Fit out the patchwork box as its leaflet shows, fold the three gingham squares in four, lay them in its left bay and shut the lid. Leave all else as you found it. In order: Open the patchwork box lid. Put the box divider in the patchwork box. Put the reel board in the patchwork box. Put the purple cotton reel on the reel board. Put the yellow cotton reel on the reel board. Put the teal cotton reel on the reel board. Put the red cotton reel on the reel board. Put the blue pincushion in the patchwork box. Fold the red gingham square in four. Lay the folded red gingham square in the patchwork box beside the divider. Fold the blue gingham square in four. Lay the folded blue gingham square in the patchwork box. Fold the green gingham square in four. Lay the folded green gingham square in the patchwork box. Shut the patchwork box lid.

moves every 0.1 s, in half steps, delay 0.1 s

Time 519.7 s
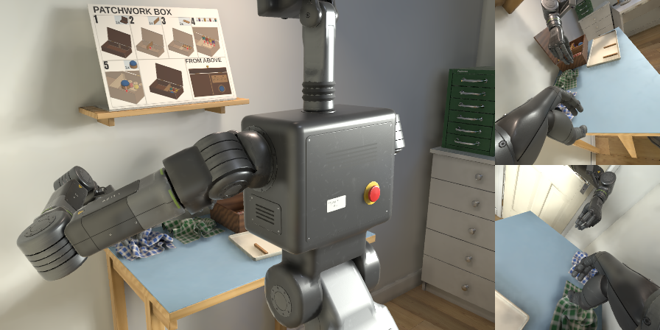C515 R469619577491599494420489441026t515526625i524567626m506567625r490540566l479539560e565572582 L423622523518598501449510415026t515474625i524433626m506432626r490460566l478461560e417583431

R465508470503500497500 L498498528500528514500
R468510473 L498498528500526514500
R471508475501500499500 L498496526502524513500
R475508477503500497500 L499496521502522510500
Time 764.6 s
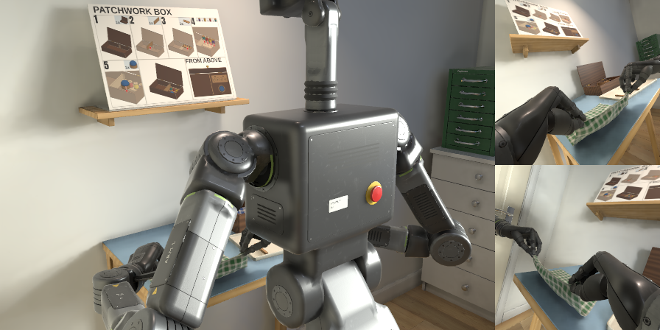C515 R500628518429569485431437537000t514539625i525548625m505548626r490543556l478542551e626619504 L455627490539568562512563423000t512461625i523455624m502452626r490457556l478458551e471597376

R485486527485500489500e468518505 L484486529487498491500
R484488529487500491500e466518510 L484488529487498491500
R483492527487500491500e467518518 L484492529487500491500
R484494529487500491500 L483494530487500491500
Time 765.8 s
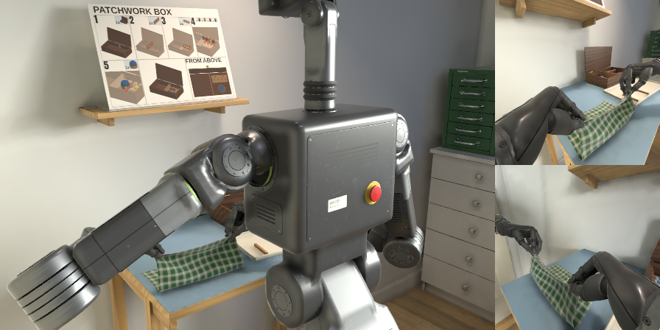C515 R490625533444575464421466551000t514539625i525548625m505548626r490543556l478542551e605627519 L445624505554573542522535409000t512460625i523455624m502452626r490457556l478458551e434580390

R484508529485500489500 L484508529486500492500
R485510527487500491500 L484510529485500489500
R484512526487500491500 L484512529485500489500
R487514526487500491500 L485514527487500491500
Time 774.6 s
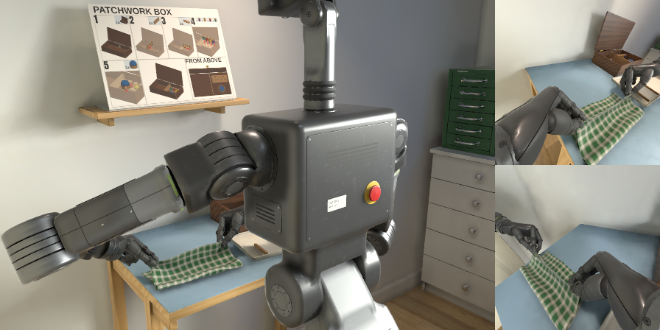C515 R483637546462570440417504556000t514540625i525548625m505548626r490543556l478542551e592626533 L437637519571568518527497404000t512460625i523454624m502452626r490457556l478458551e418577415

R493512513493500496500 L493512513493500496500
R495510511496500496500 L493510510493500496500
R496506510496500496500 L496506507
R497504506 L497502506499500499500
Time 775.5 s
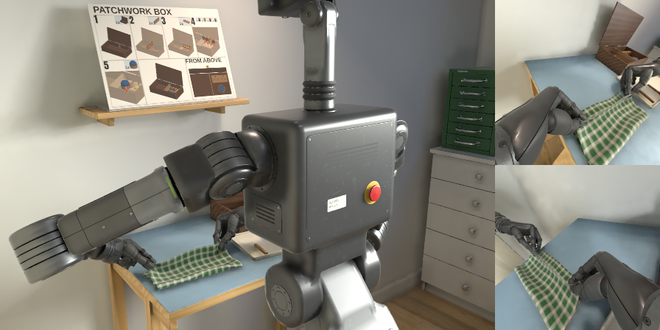C515 R481640549466568435418511556000t514540625i525548625m505548626r490543556l478542551e587625536 L435640522574566514526490404000t512460625i523454624m502452626r490457556l478458551e418580421

hold
R501500501497500500500
R500502503496500499500 L500502503499500499500
R499506507493500496500 L500506506497500497500
R497508509491500495500 L499508507494500497500
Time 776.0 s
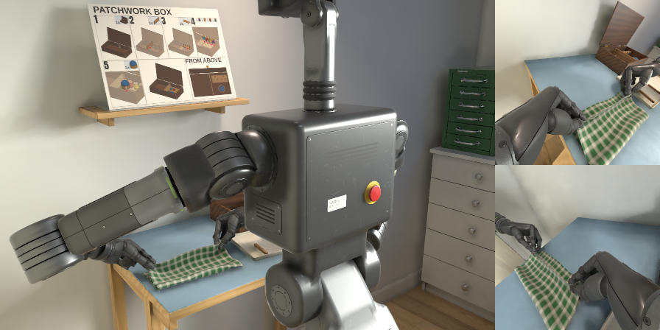C515 R481641549466567434418513555000t514540625i525548625m505548626r490543556l478542551e587625537 L435640522575565513526489404000t512460625i523454624m502452626r490457556l478458551e418580421

R496508507491500495500 L496508507494500497500
R497508506493500493500 L497508506
R499506504494500495500t502518493i497493497m500491495l500500501 L500504506497500497500t504480492i498506497m503508495
R500500506t502510496i499501500m501499497r500498502l500500502 L499500504t504489496i500499500m504502498r500501502l501501503
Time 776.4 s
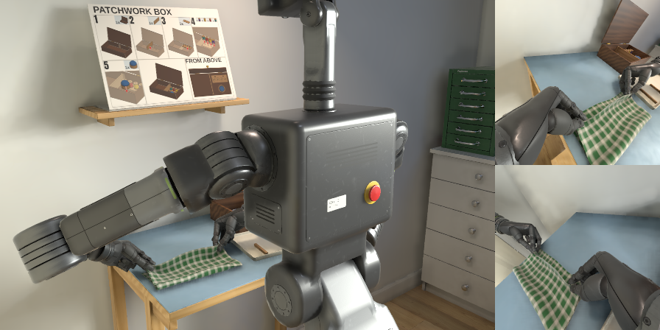C515 R480643551469564430419520554000t514540625i525548625m505548626r490543556l478542551e584624538 L434642524576564511526486404000t512460625i523454624m502452626r490457556l478458551e418581424

R500498506501500501500t501504498i500506501m502502498r500498506l501497504 L499498504501500501500t503496498i500495501m503498499r500502506
R499498504506500505500t501495500i500511501m502511500l501497507 L500496503506500505500t502506499i501487502m502489499r500502509l501502507
R500498503510500507500t501489500i500513500m501516500r500499505l500499504 L500496503509500508500t502512499i501481501m501484499l500501504
R499496504512500508500t501487500i500516499m501515500r500500502l500500502 L499496504512500508500t502513499i500481498m500485499
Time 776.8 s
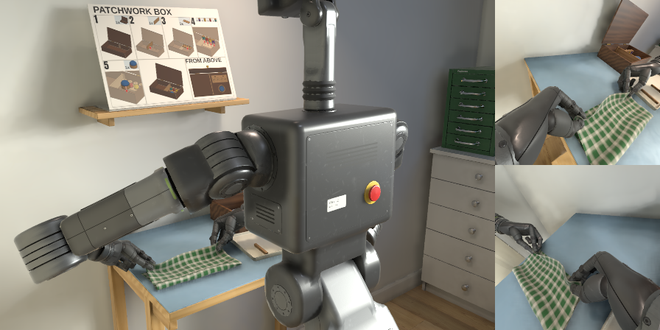C515 R479643552469565431418519555000t515539624i524552626m506552625r490541561l479539555e584624539 L433642524575565512526487404000t514461624i524450626m506447625r490460561l479460555e418582424

R497498506512500508500t500493500i500509500m500507500r500500502l500500502 L497498506510500507500t500507500i500490499m500493500r500500502l500500502
R497500506i500504500m500501500r500500502 L497500506509500505500i500498500
R497500506504500504500t500501500r500500502 L497500509506500505500i500502501m500502501
R495500509506500505500r500500502l501500501 L498500511506500505500l500500501
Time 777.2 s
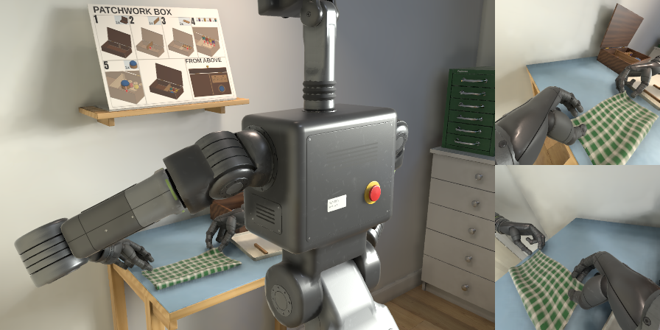C515 R478643553465568436418511556022t515528624i524565625m506565625r490541564l478539559e584625538 L432643526572568517526496404022t515472624i524434625m506434625r490460566l479460559e419583423

R492502512509500508500 L496500516509500505500
R488500516512500508500 L494500519510498507500
R485498516512502508500 L492498520512498508500
R485498516512502508500 L491498522513500509500
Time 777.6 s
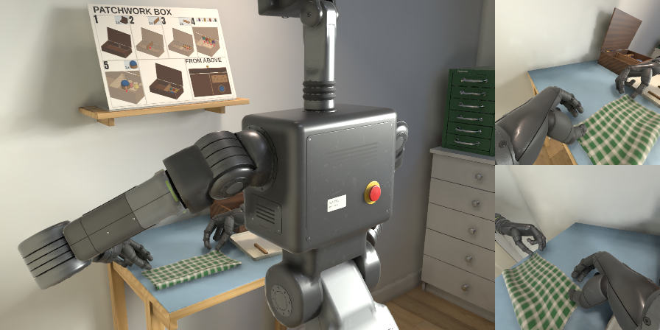C515 R476643556462571440417502556020t515529624i524565625m506565625r490541566l479539559e584625538 L431643529568570522527503404021t515471624i524435625m506436625r490460566l478460559e419585424

R486494515512500508500 L492494520512500508500
R489486512509500508500 L499486516509500505500
R492474506507500507500 L500474511506500505500
R497466500506500505500 L503464506506500505500
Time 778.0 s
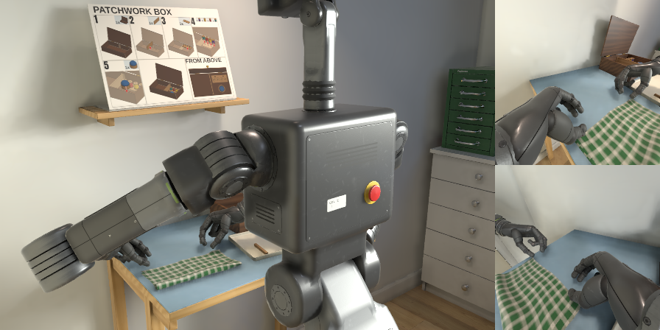C515 R472642558458572445417495556020t515529624i524565625m506565625r490541566l479539559e582624538 L429642533565571527527511404021t515471624i524435625m506436625r490460566l478460559e420587426

R500460497506500503500 L504460501506500505500
R503462494506500503500 L508460497507500504500
R507464490506500505500 L511462494507500504500
R511468488506500505500 L512468490504500504500
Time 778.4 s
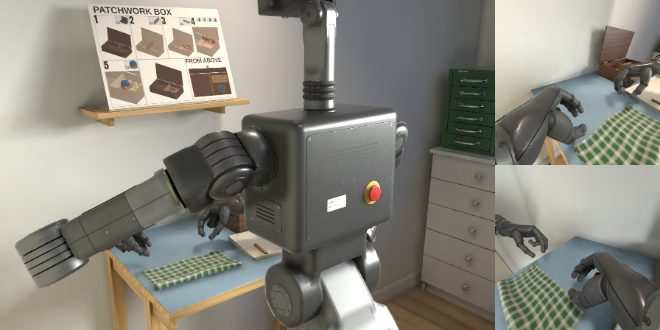C515 R472634558456574449418489556020t515529624i524565625m506565625r490541566l479539559e582624539 L430634533562572530526517405021t515471624i524435625m506436625r490460566l478460559e419583423

R511472488504500504500 L512472490504500504500
R508482491 L510480493
R505488494501500501500 L505488494
hold
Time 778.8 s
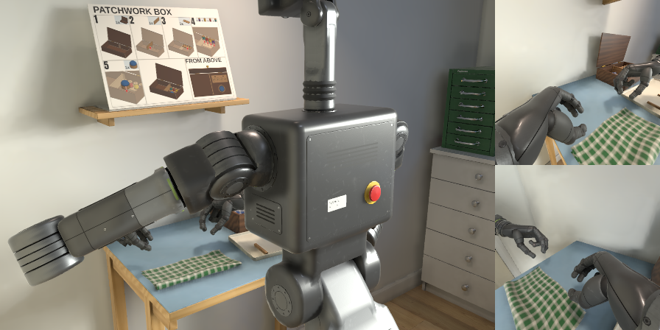C515 R473630556454574451418486555020t515529624i524565625m506565625r490541566l479539559e584624538 L431629532561573532526520406021t515471624i524435625m506436625r490460566l478460559e418580419

hold
hold
Rt500504500i500496500m500496500 L503498500501502501500t500505500i500495500m500495500
R501498499503498500500t500505500m500495500 L501498499502502504500t500510500i500489500m500489500
R500498497506496500500i500495500m500495500 L500498497503502506500t500515500i500485500m500484500
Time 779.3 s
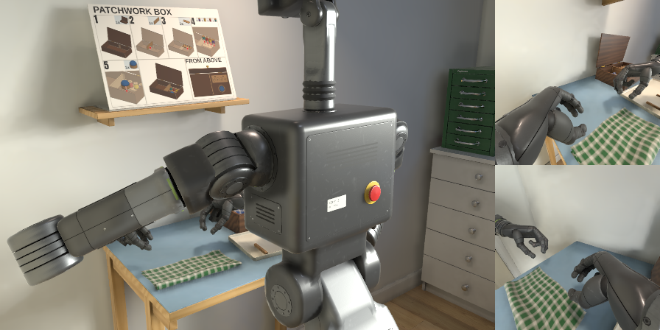C515 R473629556454574451418485555019t515530624i524564625m506564625r490541566l479539559e584624538 L432629531561573532525521405023t515472624i524435625m506435625r490460566l478460559e418580419

R500498497508496500500t500504500i500495500m500495500 L497496497503504508500t500513500i500487500m500487500
R498498496511494500500t500504500i500495500m500495500 L497496494505506513500i500493500
R498498496514492500500t499504500i500495500m500495500e494500503 L496496493508506515500
R498498493517490499500t499505500i500495500m500495500 L495496490509508517500
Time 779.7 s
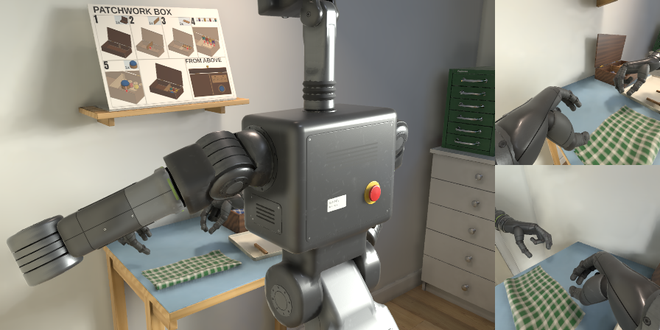C515 R473629555455577454416482552007t516536624i524558625m506557625r490541566l479539559e584624539 L431629530557576532521525405054t515487624i524419625m506419626r490460566l478460559e418579418

R498498490518488498500t500505500i500495500m500495500 L495496490509510520500
R497496489521488498500t500505500i500496500 L494494489509510522500
R497496489523488499500t500503499i499498499m500498499 L494496486509510522500
R495496487523486499500t501509497i498495498m500495498r500500499l500500499 L494496483509510522500
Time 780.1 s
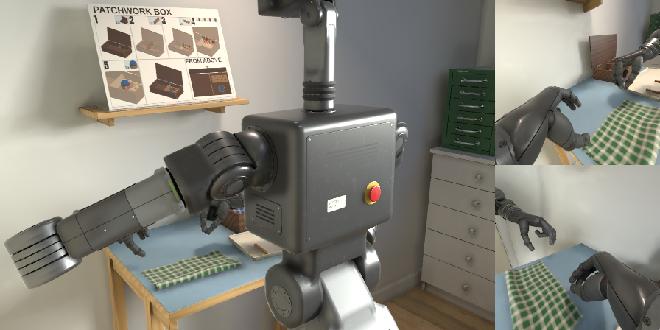C515 R472629553460583462412477542000t515541625i524552626m506552626r490541566l479539559e583623541 L429628528548581534511533406055t515488624i524419625m506418626r490460566l478460559e419579416

R497498489523486499500t501515494i498492497m499492496r500500497l500500497 L495496485509510522500
R497498489523486499500t501507498i499496499m500496498l501500497 L495496485511512524500
R497498486524488498500t500503499i500498500m500498499r500500497 L494496483511512524500
R497498486524488498500r500500497l500500498 L494498483509510522500
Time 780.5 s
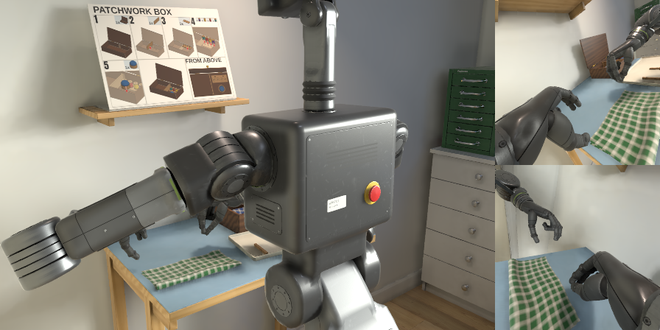C515 R471629551463588471409472530000t515543624i524550625m506550625r490541564l479539557e582622543 L427628525538585536499539408055t515488624i524419625m506418626r490460566l478460559e420578412

R495498485523486499500l500501498 L494498483509510522500
R497498486523486499500r500501498 L494496483511512524500
R497498486523488499500r500501500l500501500 L495498482509512522500
R495500485521486498500 L495498482509510522500
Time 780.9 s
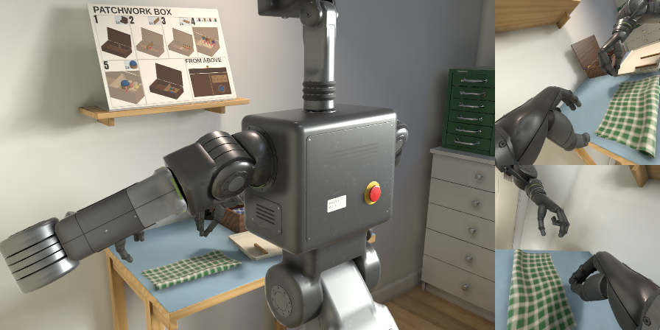C515 R470629548467593485406469514000t515542624i524550626m507550625r490541560l479540555e581621545 L425628521525588541483545412055t515488624i524419625m506418626r490460566l478460559e421577408

R495500485521486498500 L494498480509512520500
R497500486518484501500 L489502479512516508500
R497500486513482504500 L486506476514518497500
R497502486506478505500 L485508475515520492500
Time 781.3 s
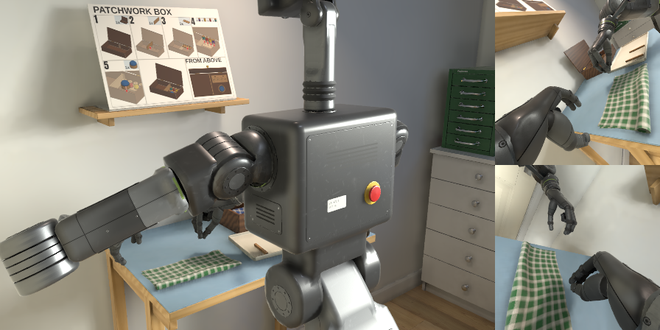C515 R469630545468595496405468500000t515542624i524550626m507550625r490541561l479540555e579620547 L422628517518588545469548418055t515488624i524419625m506418626r490460566l478460559e422576405

R497504486500476506500 L486510474514522491500
R498504487496474507500 L485514472515522490500e515540511
R497508486496474507500 L486518471515522490500e515542517
R495510485497474509500 L489522471514522491500
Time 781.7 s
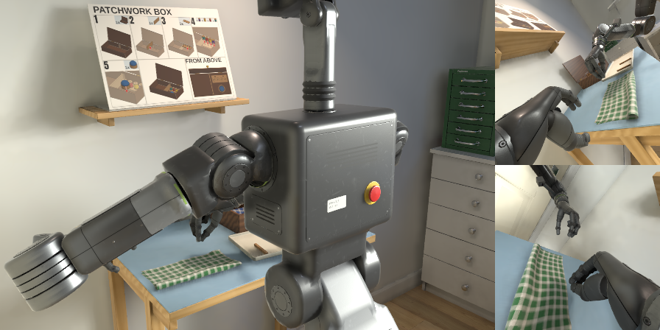C515 R468630543466594494407465485000t515542624i524550626m507550625r490541561l479540555e580618550 L420630512529582550462558428055t515488624i524419625m506418626r490460566l478460559e425583406

R495510485497474509500 L489520473514522491500
R497512483496474507500 L492522479514520491500
R495514485497474506500 L497526480512520490500
R497516486499476507500 L500526486512520490500
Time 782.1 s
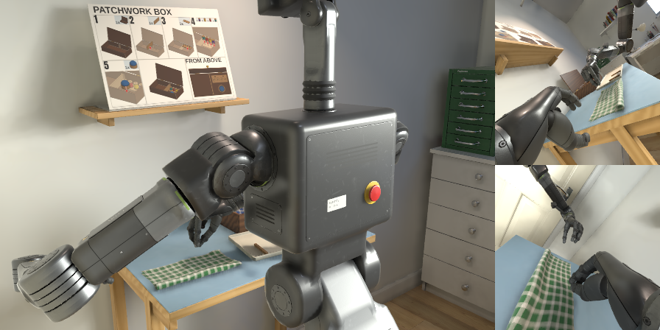C515 R467633538463591484415459467000t515542624i524550626m507550625r490541561l479540555e580616553 L417635505544572554455569444055t515488624i524419625m506418626r490460566l478460559e427591412

R497516486497474509500 L504526490512518490500
R495516487496476507500 L505528494512514490500
R495516490497478506500 L504528496510512490500
R497520492499486504500 L506524497508510491500
